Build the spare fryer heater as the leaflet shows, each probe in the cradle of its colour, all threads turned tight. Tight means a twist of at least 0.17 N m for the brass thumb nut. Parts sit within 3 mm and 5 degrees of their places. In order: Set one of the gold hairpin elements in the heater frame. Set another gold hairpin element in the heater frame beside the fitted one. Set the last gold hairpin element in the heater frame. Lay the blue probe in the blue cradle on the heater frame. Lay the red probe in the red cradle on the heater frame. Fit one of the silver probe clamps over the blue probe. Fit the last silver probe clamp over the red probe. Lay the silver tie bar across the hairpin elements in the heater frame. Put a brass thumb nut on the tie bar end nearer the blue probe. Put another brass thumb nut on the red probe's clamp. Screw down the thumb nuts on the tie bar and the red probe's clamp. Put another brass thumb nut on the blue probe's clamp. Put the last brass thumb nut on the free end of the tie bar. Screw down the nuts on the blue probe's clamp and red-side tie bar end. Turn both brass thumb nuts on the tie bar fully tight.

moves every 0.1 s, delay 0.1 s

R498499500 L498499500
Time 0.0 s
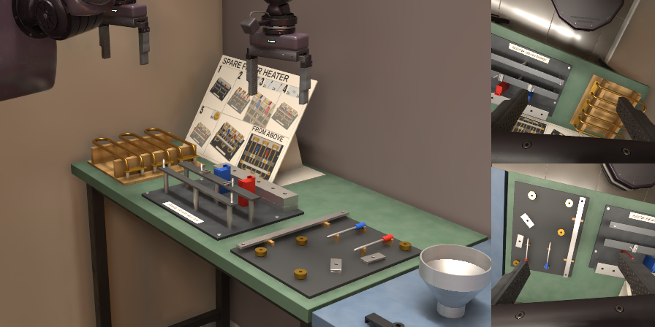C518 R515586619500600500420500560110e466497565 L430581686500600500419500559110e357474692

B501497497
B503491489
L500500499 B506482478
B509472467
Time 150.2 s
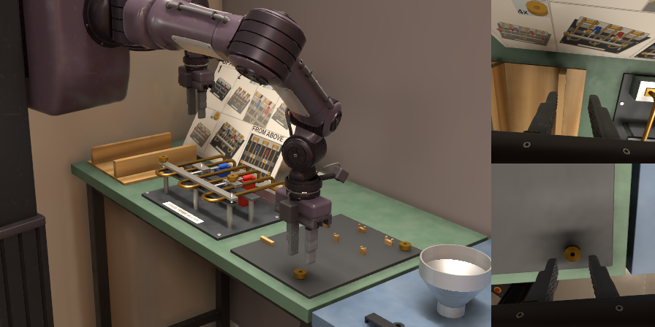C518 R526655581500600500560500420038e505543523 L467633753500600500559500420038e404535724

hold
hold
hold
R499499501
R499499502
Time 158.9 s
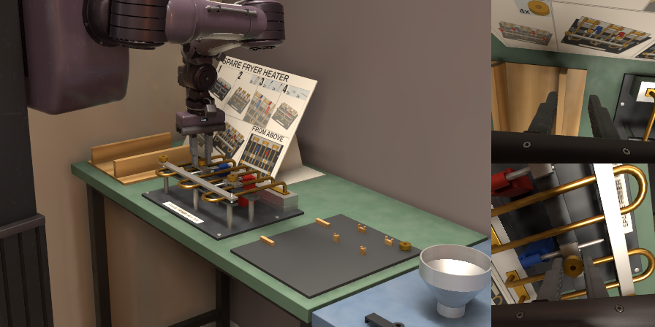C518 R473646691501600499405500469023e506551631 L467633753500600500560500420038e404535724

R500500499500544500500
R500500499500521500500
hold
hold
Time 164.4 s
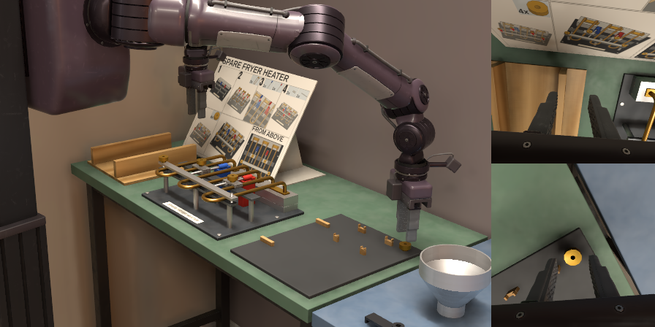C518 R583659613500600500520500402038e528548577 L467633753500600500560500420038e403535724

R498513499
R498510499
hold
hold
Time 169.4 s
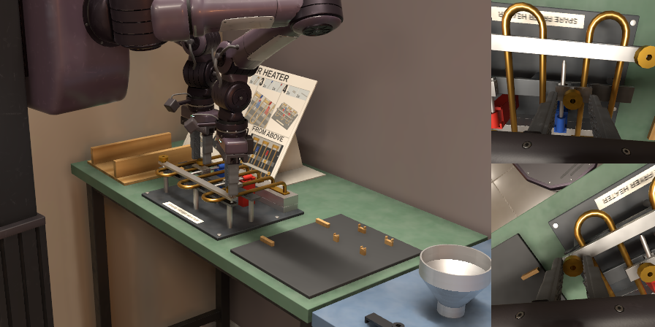C518 R492644640500600500478500598024e528536588 L473644691500600500441500581038e412546719

hold
hold
hold
L499499499500500500462
hold
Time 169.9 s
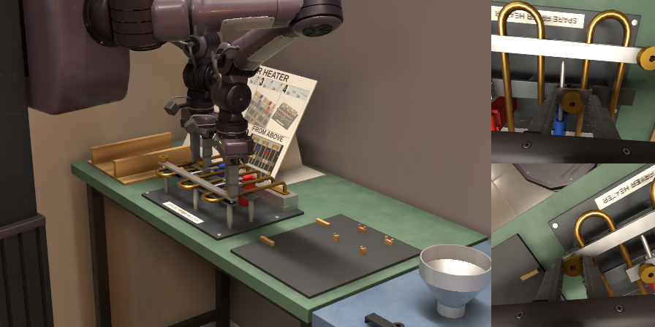C518 R492645640500600500479500598024e528536589 L473645691499600500441500581038e412547719

hold
hold
hold
hold
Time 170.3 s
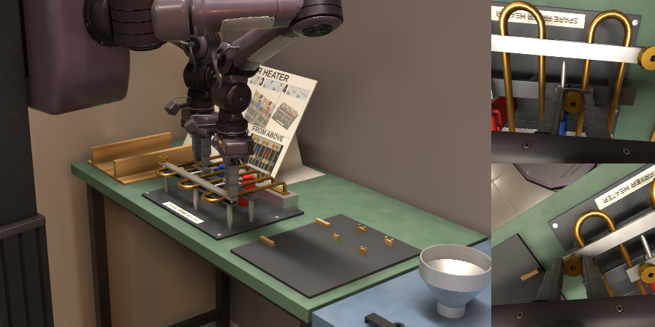C518 R492645640500600500479500598024e528536589 L473645691499600500441500581024e412547719

R498499500500513500500 L498499500500513500500
R498499500500537500500 L498499500500537500500e504487498
R498499500500553501500 L498499500500553500500
R498499500500558501500 L498499500500557500500
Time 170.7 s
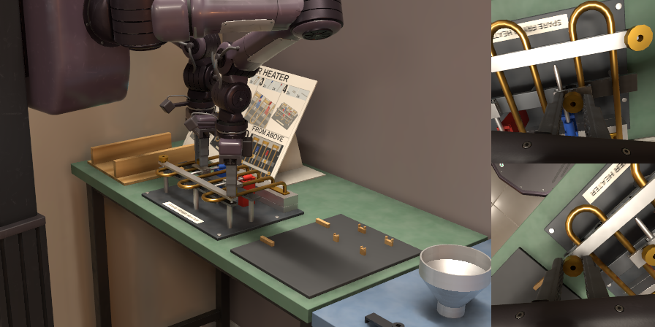C518 R492645640500600500515500599024e528538588 L473645691500600500475500597024e413544719

R498499500500559500500e500508496 L498499500500558500500e506484496
R498499500500558500500 L498499500500558500500
R498499500500558500500 L498499500499558500500e508481494
R498499500500559500500 L498499500499558500500
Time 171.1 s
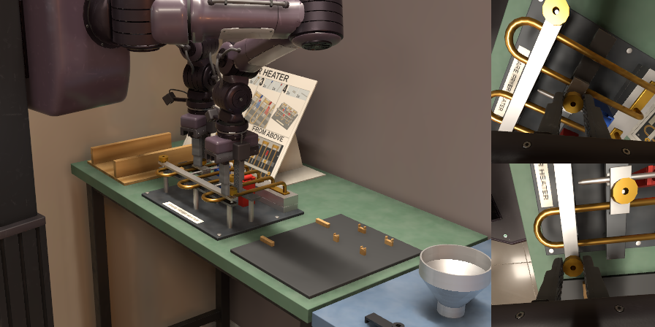C518 R492645640499600500587500550024e528542585 L473646691500600500560500580024e416537717

R498499500500559500500 L498499501500557500500
R498499500500558500500 L498499501500557500500e509483490
R498499499500558500500e500508497 L498499501500558500500
R498499499500558500500 L498499501501558500500e506491493
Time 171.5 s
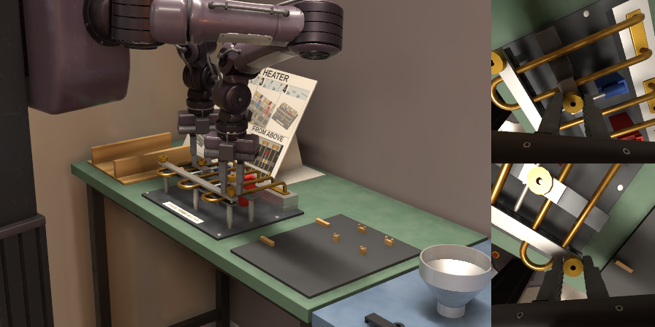C518 R492645640500600501593500463024e528546583 L473646691500600499600500504024e419529713

R498499499500558500500 L498499501501558499500e501499499
R498499500500559500500 L498499501500558499500e501500499
R498499500500559501500 L498499501500557500500e501500499
R498499500500559501500 L499499501500558500500e501502500
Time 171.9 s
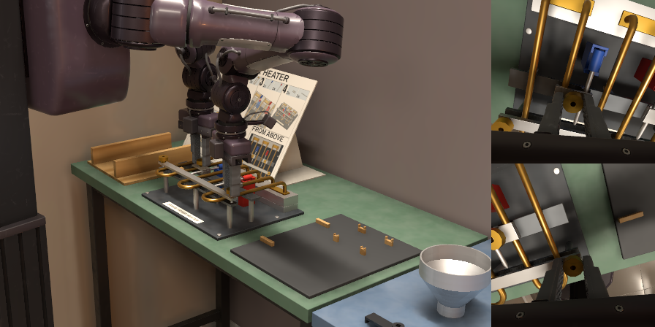C518 R492645640501600501529500404024e528549582 L473646691500600500565500424024e420526712

R498499500500558500500e500501501 L499499501500558500500e501502500
R498499499500557500500e500497503 L499499500500558500500e500503501
R498499499500558500500 L499498500500558500500e501500499
R498499500500558501500 L499498500500558500500e501499499
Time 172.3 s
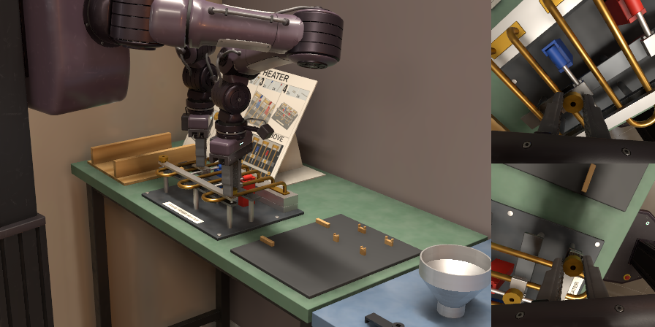C518 R492645640501600500443501418023e528549582 L473646691500600500481500402024e420527712

R498499500500558501500e500497502 L499498500500558500500e500502500
R498499500500558500500 L499498500499558500500e500504501
R498499500499558500500 L498498500499558500500e500500500
R498499500500558501500 L498498500500558500500e503498497
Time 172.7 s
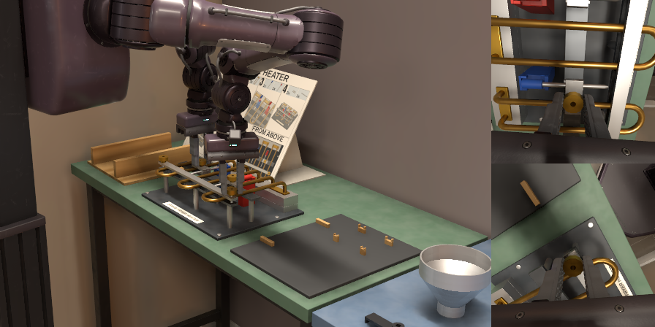C518 R492645640500600500400500493023e528550582 L473646691500600500412500453024e420527712

R498499499500545500500 L498498500500544500500
R498499499500521500500 L498498500500520500500
hold
hold
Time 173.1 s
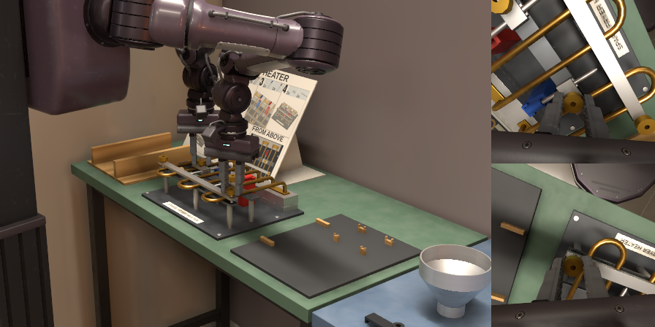C518 R492645640500600500410500544023e527552581 L473646691500600500400500503024e421525711

R498499500500500500510 L498498500500500500510
hold
hold
hold
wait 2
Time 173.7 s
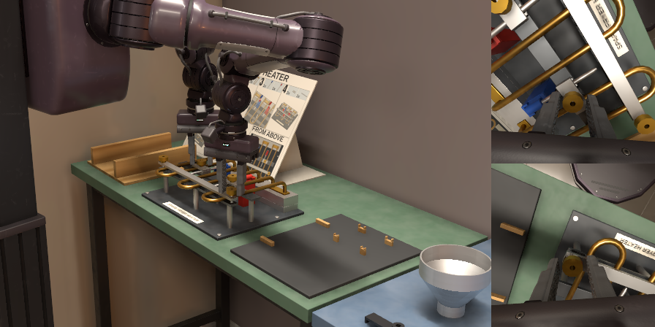C518 R492645640500600500410500544033e527552581 L473645691500600500400500503034e421525711

R499499499500496500500 L499500500500496500500
R500499499500475500500 L500500500500475500500e494518509
R500499500500453500500 L499500500500453500500
R498499501500444500500e501492506 L497500500500444500500
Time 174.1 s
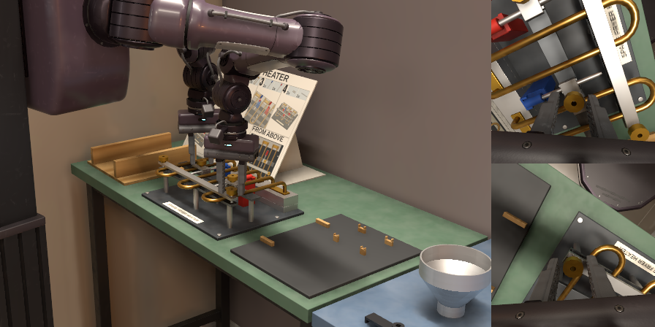C518 R492645639500600500402500518033e527551581 L474645691500600500403500476034e420528713

R498499501500442500500 L498499500500443500500
R499499500500442499500 L499499499500442500500
R499499499500442499500e500493506 L499499499501442500500
R498499499500442500500 L499500500501443500500
